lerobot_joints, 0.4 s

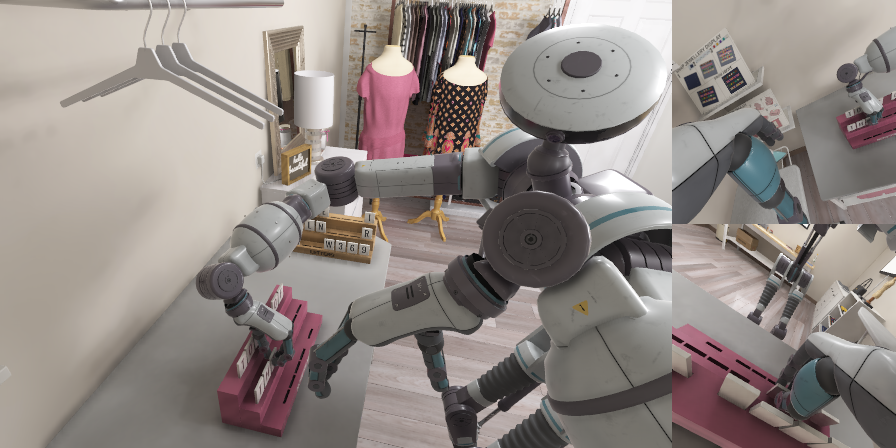R joints 103 18 -96 76 114 -91 -113, 662 23 116, 3 -1 -100, -98 20 -3, 4, tips 21 45 153, 30 69 155, 6 70 154. L joints 33 79 30 140 84 -98 44, 459 380 495, -1 -1 -100, -100 1 1, 119, tips 21 14 152, 30 -130 154, 6 -130 154. Torso joints 459. Base. Camera 529 699 894, -1 -87 -50, -100 -2 5
{"right_j1.pos": 103.4, "right_j2.pos": 18.2, "right_j3.pos": -96.5, "right_j4.pos": 75.6, "right_j5.pos": 114.4, "right_j6.pos": -90.9, "right_j7.pos": -113.1, "right_grip.pos": 4, "right_thumb_x.pos": 21.3, "right_thumb_y.pos": 45.0, "right_thumb_z.pos": 152.6, "right_index_x.pos": 29.8, "right_index_y.pos": 69.5, "right_index_z.pos": 154.5, "right_middle_x.pos": 5.7, "right_middle_y.pos": 69.6, "right_middle_z.pos": 153.9, "left_j1.pos": 33.2, "left_j2.pos": 78.6, "left_j3.pos": 29.8, "left_j4.pos": 140.4, "left_j5.pos": 84.4, "left_j6.pos": -97.7, "left_j7.pos": 44.3, "left_grip.pos": 100, "left_thumb_x.pos": 21.4, "left_thumb_y.pos": 13.5, "left_thumb_z.pos": 151.9, "left_index_x.pos": 29.9, "left_index_y.pos": -129.6, "left_index_z.pos": 153.6, "left_middle_x.pos": 5.8, "left_middle_y.pos": -130.1, "left_middle_z.pos": 154.5, "t1.pos": 458.7, "forward.pos": 0.0, "left.pos": 0.0, "turn_left.pos": 0.0}

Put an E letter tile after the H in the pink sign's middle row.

{"right_j1.pos": 103.9, "right_j2.pos": 18.5, "right_j3.pos": -96.0, "right_j4.pos": 76.4, "right_j5.pos": 114.6, "right_j6.pos": -91.2, "right_j7.pos": -112.5, "right_grip.pos": 17, "right_thumb_x.pos": 21.2, "right_thumb_y.pos": 36.5, "right_thumb_z.pos": 152.9, "right_index_x.pos": 29.8, "right_index_y.pos": 78.8, "right_index_z.pos": 154.5, "right_middle_x.pos": 5.7, "right_middle_y.pos": 78.5, "right_middle_z.pos": 153.8, "left_j1.pos": 33.2, "left_j2.pos": 78.6, "left_j3.pos": 29.8, "left_j4.pos": 140.4, "left_j5.pos": 84.4, "left_j6.pos": -97.7, "left_j7.pos": 44.3, "left_grip.pos": 100, "left_thumb_x.pos": 21.4, "left_thumb_y.pos": 13.5, "left_thumb_z.pos": 151.9, "left_index_x.pos": 29.9, "left_index_y.pos": -129.6, "left_index_z.pos": 153.6, "left_middle_x.pos": 5.7, "left_middle_y.pos": -130.1, "left_middle_z.pos": 154.5, "t1.pos": 458.8, "forward.pos": 0.0, "left.pos": -0.2, "turn_left.pos": 0.0}
